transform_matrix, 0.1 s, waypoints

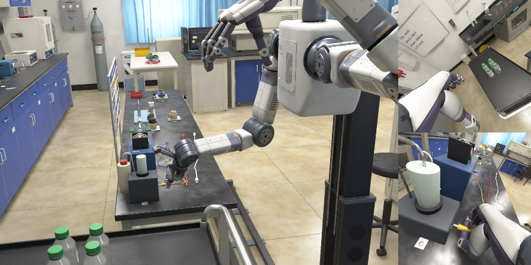R 523 -204 40, 34 -1 -94, -5 -100 0, 2, tips 18 34 106, 19 57 108, 6 45 63, -10 43 56, -22 42 51. L 382 434 604, 0 0 -100, -100 0 0, 96, tips 15 12 123, 21 -106 124, 4 -106 125, -13 -107 122, -28 -104 102. Base. Camera 555 1208 725, -11 -94 -32, -99 13 -3
right matrix: 0.940 -0.052 0.337 0.523 -0.050 -0.999 -0.014 -0.204 0.337 -0.004 -0.941 0.040; gripper: 0.002; thumb: 0.018 0.034 0.106; index: 0.019 0.057 0.108; middle: 0.006 0.045 0.063; ring: -0.010 0.043 0.056; little: -0.022 0.042 0.051
left matrix: 0.000 -1.000 0.000 0.382 -1.000 0.000 0.001 0.434 -0.001 0.000 -1.000 0.604; gripper: 0.096; thumb: 0.015 0.012 0.123; index: 0.021 -0.106 0.124; middle: 0.004 -0.106 0.125; ring: -0.013 -0.107 0.122; little: -0.028 -0.104 0.102
base: 0.000 0.000 0.000

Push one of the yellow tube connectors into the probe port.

right matrix: 0.940 -0.052 0.338 0.529 -0.050 -0.999 -0.013 -0.203 0.338 -0.005 -0.941 0.042; gripper: 0.000; thumb: 0.019 0.039 0.104; index: 0.019 0.052 0.106; middle: 0.006 0.046 0.063; ring: -0.010 0.042 0.056; little: -0.021 0.041 0.052
left matrix: 0.000 -1.000 0.000 0.381 -1.000 0.000 0.001 0.435 -0.001 0.000 -1.000 0.604
